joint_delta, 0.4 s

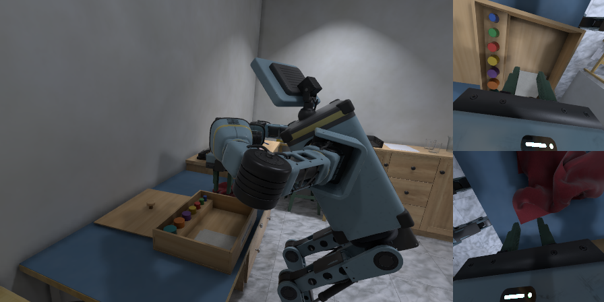R joints 121 17 -89 121 88 -92 14, 364 -18 60, 1 0 -100, 100 1 1, 36. L joints 135 72 -86 132 102 -98 -28, 383 305 143, 0 -1 -100, -100 0 0, 36. Torso joints 301. Base. Camera 141 978 462, 32 -91 -25, -94 -34 5

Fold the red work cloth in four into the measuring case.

R462504463495444523494500 B500500500
